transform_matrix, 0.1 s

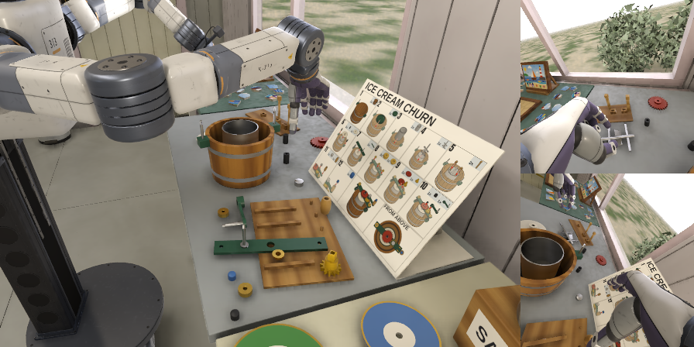R 660 -162 1012, 0 0 -100, 54 84 0, 96, tips 15 -12 123, 21 106 124, 4 106 125, -13 107 122, -28 104 102. L 565 242 966, 31 -28 -91, -72 -69 -3, 13, tips 15 -27 124, 16 -66 126, 6 -44 74, -10 -40 66, -21 -39 60. Base. Camera 431 -895 1341, 15 83 -53, 98 -18 0
right matrix: -0.841 0.541 0.001 0.660 0.541 0.841 0.000 -0.162 -0.001 0.000 -1.000 1.012; gripper: 0.096; thumb: 0.015 -0.012 0.123; index: 0.021 0.106 0.124; middle: 0.004 0.106 0.125; ring: -0.013 0.107 0.122; little: -0.028 0.104 0.102
left matrix: 0.620 -0.720 0.312 0.565 -0.665 -0.693 -0.278 0.242 0.416 -0.035 -0.909 0.966; gripper: 0.013; thumb: 0.015 -0.027 0.124; index: 0.016 -0.066 0.126; middle: 0.006 -0.044 0.074; ring: -0.010 -0.040 0.066; little: -0.021 -0.039 0.060
base: 0.000 0.000 0.000

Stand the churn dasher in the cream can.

right matrix: -0.841 0.541 0.001 0.660 0.541 0.841 -0.001 -0.162 -0.001 0.000 -1.000 1.012
left matrix: 0.521 -0.786 0.332 0.577 -0.700 -0.616 -0.361 0.297 0.489 -0.044 -0.871 0.920; thumb: 0.016 -0.028 0.124; index: 0.015 -0.066 0.125; ring: -0.010 -0.041 0.065; little: -0.021 -0.039 0.059
